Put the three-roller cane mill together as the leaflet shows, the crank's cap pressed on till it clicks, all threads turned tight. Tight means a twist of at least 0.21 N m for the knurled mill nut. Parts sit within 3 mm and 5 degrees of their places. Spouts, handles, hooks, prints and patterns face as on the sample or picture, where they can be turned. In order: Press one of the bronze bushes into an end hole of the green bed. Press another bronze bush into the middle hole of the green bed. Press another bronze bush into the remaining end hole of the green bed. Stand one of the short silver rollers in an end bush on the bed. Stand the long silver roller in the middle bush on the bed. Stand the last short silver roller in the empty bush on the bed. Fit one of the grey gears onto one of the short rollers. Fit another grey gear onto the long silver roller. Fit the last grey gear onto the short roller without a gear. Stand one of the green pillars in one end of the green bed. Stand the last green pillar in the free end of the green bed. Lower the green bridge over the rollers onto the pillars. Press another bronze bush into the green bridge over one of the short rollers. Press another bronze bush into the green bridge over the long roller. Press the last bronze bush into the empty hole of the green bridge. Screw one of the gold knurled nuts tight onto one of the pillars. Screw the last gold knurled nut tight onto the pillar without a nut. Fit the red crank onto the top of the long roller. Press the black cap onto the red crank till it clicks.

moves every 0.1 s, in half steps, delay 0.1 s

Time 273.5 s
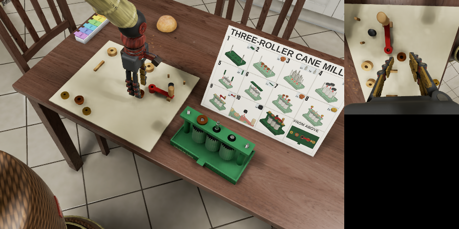C555 R472709428500600500457499409050e435557372

R500532500500498500474
R500528498
R499514498
R499500498
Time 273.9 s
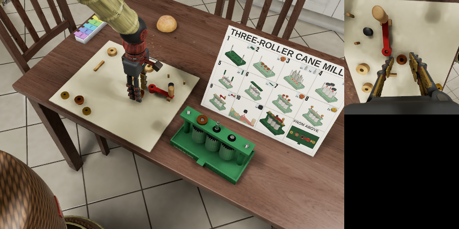C555 R472715428499600499459499409049e436562374

hold
hold
hold
hold
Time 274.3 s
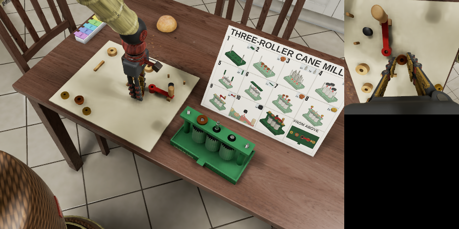C555 R472715428499600499459499409032e436562375

R500490498
R501480496
R509458490
R520436478500502500500
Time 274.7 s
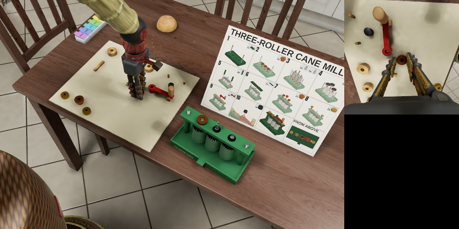C555 R472713428499600499459499409031e436561374

R540420463500504500500
R556416448500506500500
R569420439500506500500
R574428434500506500500
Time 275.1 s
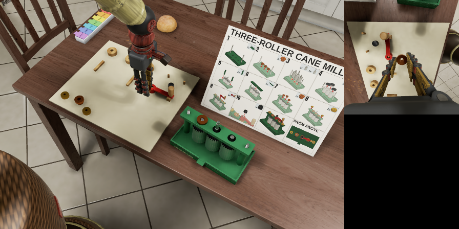C555 R481698420500600500456500410031e437552366

R575434430498506500500
R577438430498506500500
R579438431498506500500
R580442427500508500500
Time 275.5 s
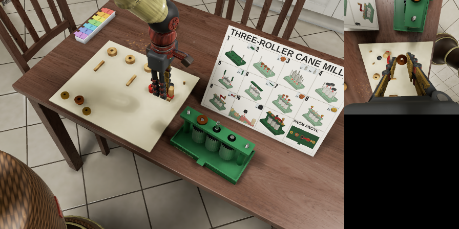C555 R496686407499600500452500412031e441544355

R582444426500508500500
R582446426500508500500
R582448427498506500500
R580454427498506500500
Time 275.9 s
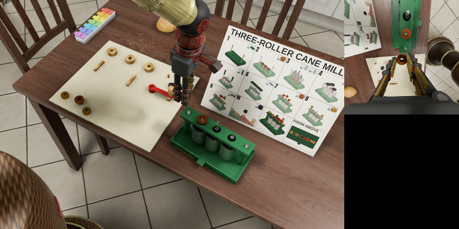C555 R513675392499600501447500415031e446540345

R577460428499506498500
R572468433499506498500
R559480445499506498500
R545490458500504500500
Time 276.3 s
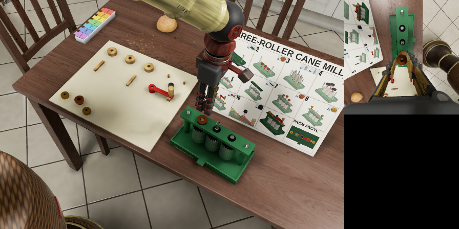C555 R528668379499600500444499417031e452539337

R530502470
R521508481500502500500
R512514486
R506514491
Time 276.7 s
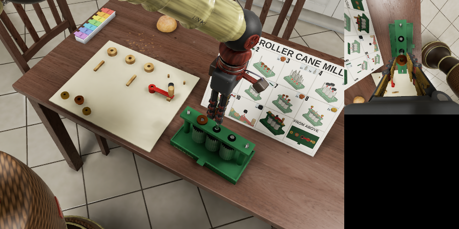C555 R535670374498600500442499418031e456541334

R501510496500500498500
R499502498
hold
R499498498
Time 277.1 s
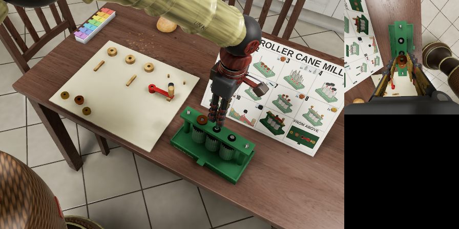C555 R535672373499600500442500418031e457543334

hold
hold
hold
hold
R499498498
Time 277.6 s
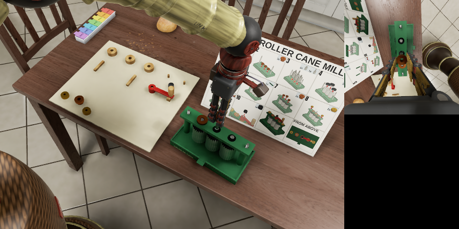C555 R535672373499600500442500418031e457543334

R499504498
R499522498
R499536498
R499542498
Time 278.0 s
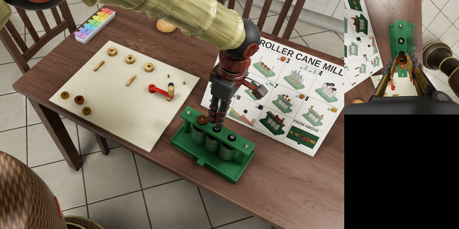C555 R535675373499600500442499418031e458544335

R499534498
R497524497
R497514497
R497510497
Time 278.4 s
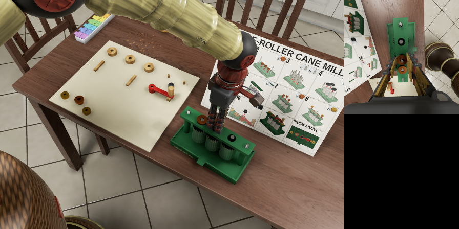C555 R535683373499600500442500418031e460548336

R499510498
R499510498
R499510498
R499504498
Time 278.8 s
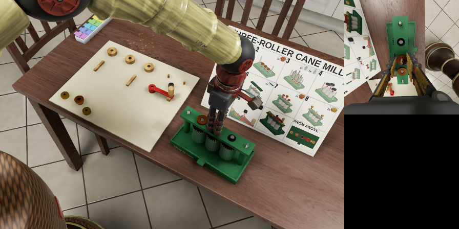C555 R535685373499600500442500418031e461549337

R499502498
hold
Re520502511
hold
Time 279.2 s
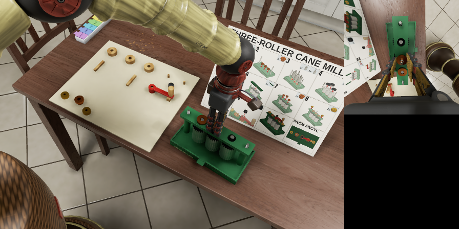C555 R535686373499600500442500418031e462550337

Re518502511
Re516504510
Re516504510
Re516504510
R499500498500500500510
R499498498500500500509
R499496498
hold
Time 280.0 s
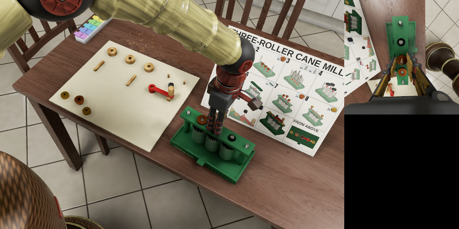C555 R535686373499600500442499418032e462550337

hold
hold
hold
hold
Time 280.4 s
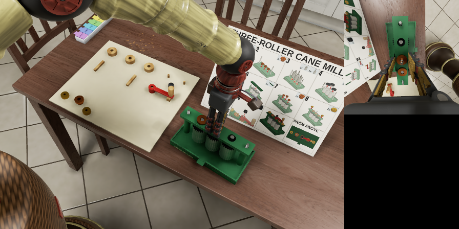C555 R535686373499600500442499418040e462549337

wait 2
R499494498
R499490498
R499482498
R499476498500500500477
R499480498
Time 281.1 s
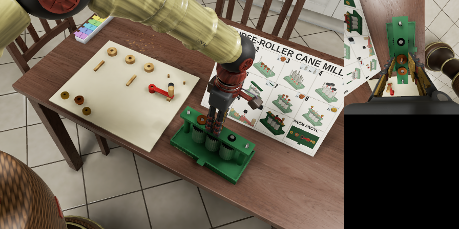C555 R535684373499600500442499418040e461549337

R499488498
Re511498507
hold
R499500498
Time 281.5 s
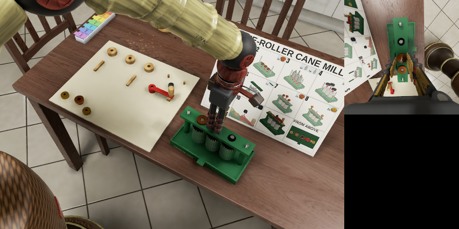C555 R535682373499600500442499418030e461547336

R499502498
R497508495
R499514496
R499518498
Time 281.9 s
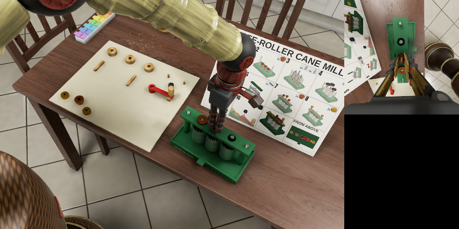C555 R535684373499600500442499418017e461547337

R499522498
R499526498
R499528498
R497526497
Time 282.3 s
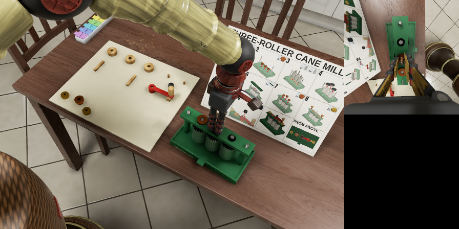C555 R535686373499600500442500418017e463549337

R497528497500500500500
hold
hold
R497520497
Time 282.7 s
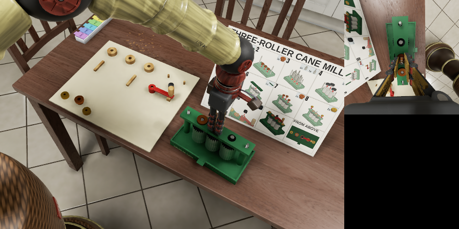C555 R535686373500600500442499418018e463550338

R497512497
R497504497
R497498497
R497490497
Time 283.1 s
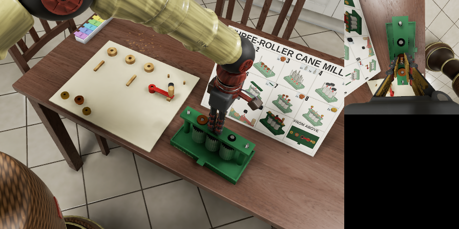C555 R535686373499600499442499418017e463550338

R495480497
R493452496
R488426499
R474406506
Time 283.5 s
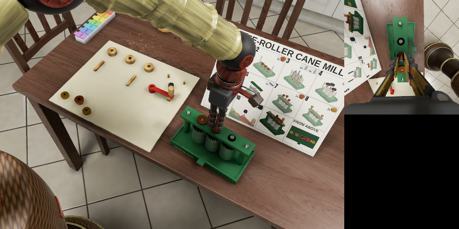C555 R535682373499600500442499418017e461547337

R455404516
R432416526
R411440534
R396468538
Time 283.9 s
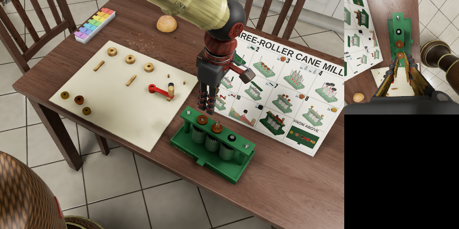C555 R527665376500600500442500418017e450535335

R391488541500500502533
R389506543
R391516541
R391526541
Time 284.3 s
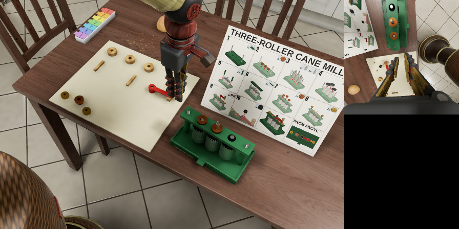C555 R503662386500600499442500418017e437528336

R391532539
R391536539e471498532
R394538538e473502535
R396540538
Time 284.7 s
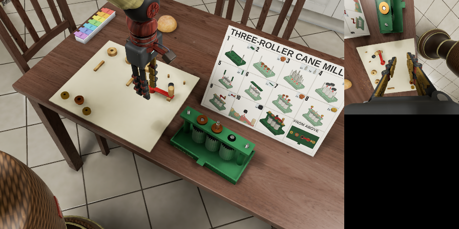C555 R484668393500600499442499418033e428526341

R396546538
R396544538
R398544539
R398546539
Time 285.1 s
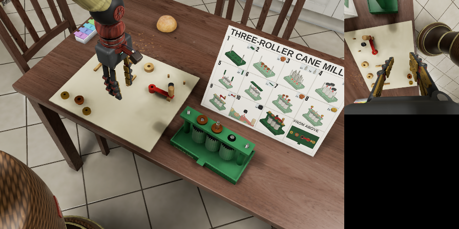C555 R460678402500600499442499418050e422527348

R398548539
R398550537
R400552537
R405554536
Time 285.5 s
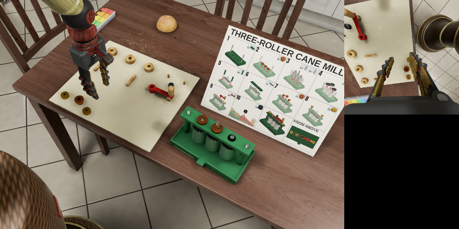C555 R440688410500600499442499418050e415531357

R411554534
R425550529
R439546522
R457540514
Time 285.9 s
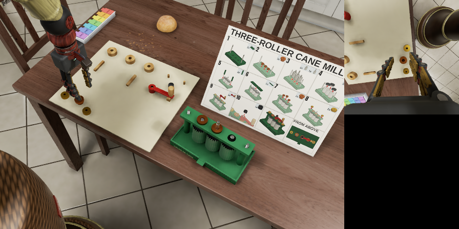C555 R423699417500600499442499418050e408538367

R471532509
R482526506
R489522501502498500500
R496512501
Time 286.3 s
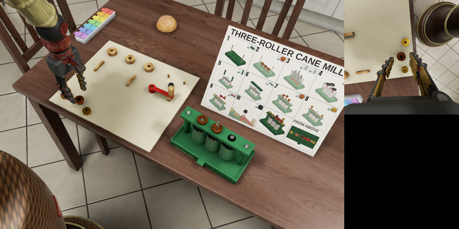C555 R418706419500600499442499418050e405543372

R499504498
hold
hold
hold
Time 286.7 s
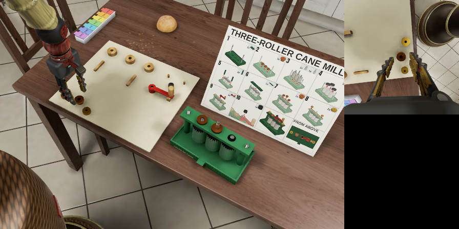C555 R417708419500600499443499418050e405545373

R500504500
R500512500
R500526498
R500534498500500500474
R499528498
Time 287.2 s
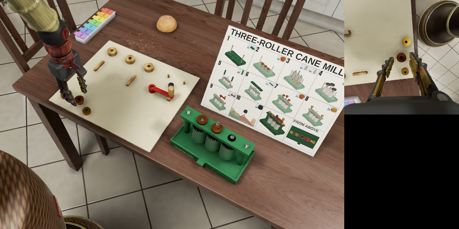C555 R417710420500600499443499418050e405547375

R499514498
R499502498502500500500
hold
R500496498
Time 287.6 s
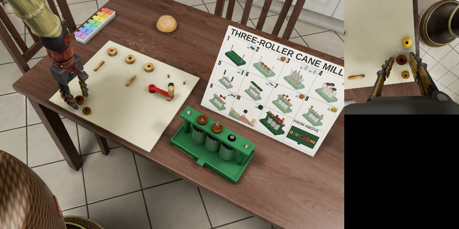C555 R417715420500600499443499418049e406550377

hold
hold
hold
R499490498
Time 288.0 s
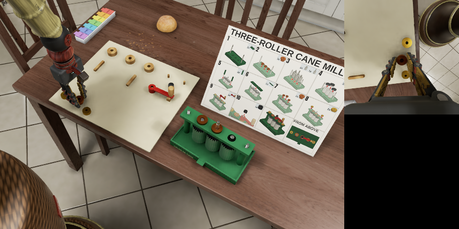C555 R418715420499600500443499418032e406550377

R501482496500500500492
R516464492
R537450482
R562438472
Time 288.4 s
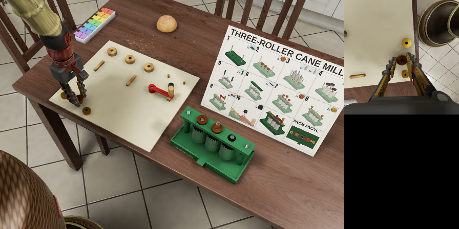C555 R419713419499600499443499418031e407548376

R581438462
R593440459
R595446456
R597448456
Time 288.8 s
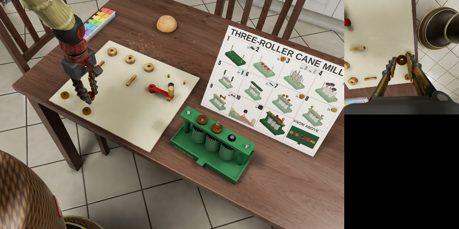C555 R433701413499600500443499418031e414540366

R599450457
R599452457
R600454455
R600454455
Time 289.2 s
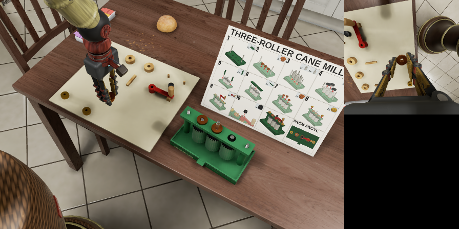C555 R453692404498600500443499418031e422534356

R601454457
R601456457
R602456455
R600456455
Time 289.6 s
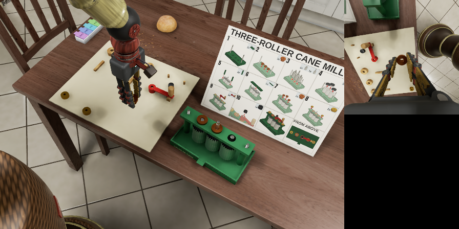C555 R471684397499600500443499418031e430531347

R600458455
R602460455
R602462453
R604464454
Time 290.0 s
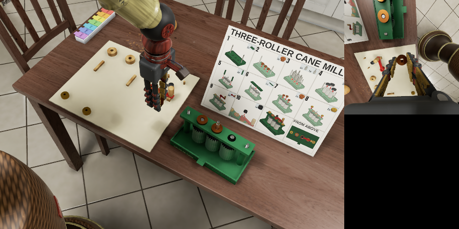C555 R494675387498600500443499418031e437531341

R604466454
R604472454
R604476454
R604484454
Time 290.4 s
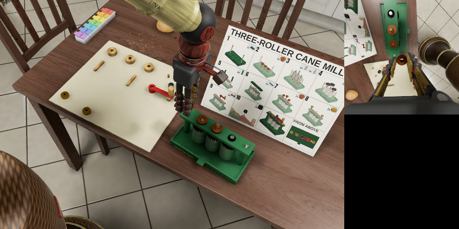C555 R515669379498600500443499418031e446533336

R600492455
R588504460
R574514467
R554524474
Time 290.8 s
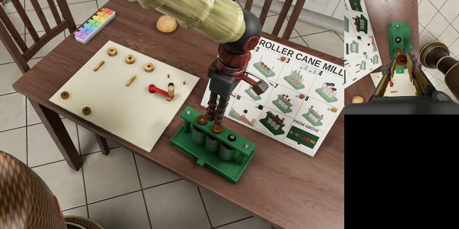C555 R535668370498600500443499418031e457540333

R540528479
R524534485
R516536492
R507534496
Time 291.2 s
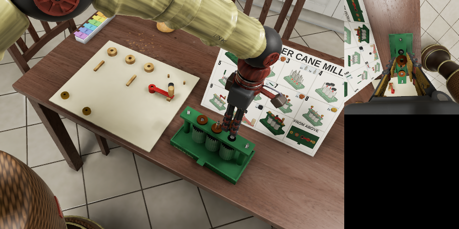C555 R545674366499600500443499418031e464546332

R503524497
R499514498
hold
R498498500
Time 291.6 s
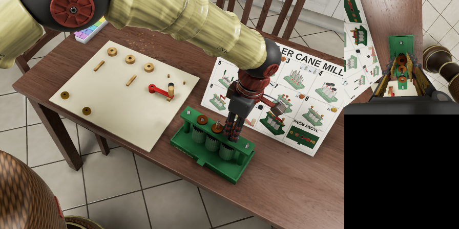C555 R546681365499600500443499418031e466550333

hold
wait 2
R500500498
R500504498502502499500
R499508498
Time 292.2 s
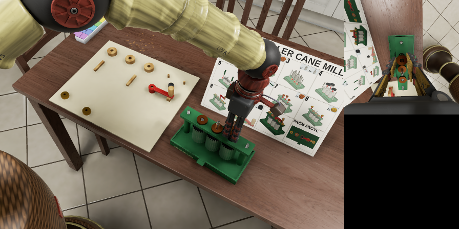C555 R546681366499600500443499418031e467550333

R499510498
R499510498
R499512498
R498510500
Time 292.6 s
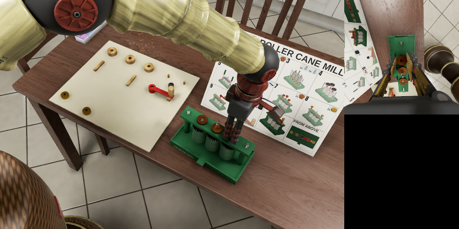C555 R546684365499600501442500418031e467551333

R498510500
R499504498
R499504498
hold
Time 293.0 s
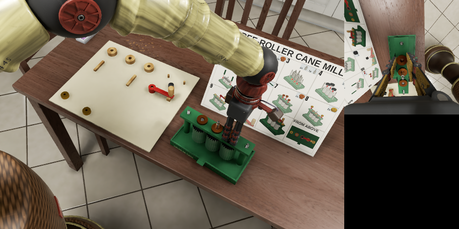C555 R546685366499600501442500418031e468553333

hold
R499502498500500500510
R499498498500500500509
hold
hold
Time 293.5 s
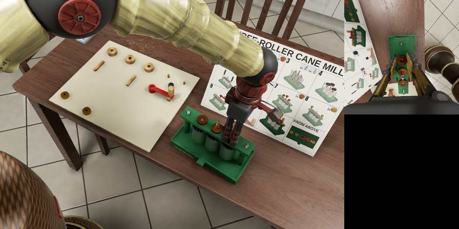C555 R546686366500600501442500418031e468553333

hold
hold
hold
hold
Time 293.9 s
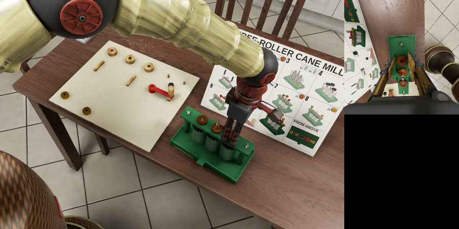C555 R546686365499600501442500418040e468553333

hold
hold
hold
R498496500
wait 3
R499494498
R499490498
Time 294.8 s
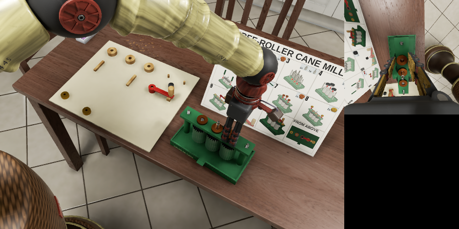C555 R546686366500600501442500418040e468553333

R497480497
R497476497500500500477
R497478497
R499488498
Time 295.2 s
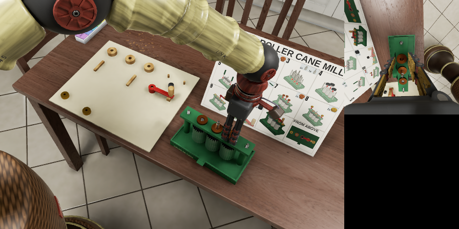C555 R546683365500600501442500418040e467551333

hold
hold
R498498500
R498502500
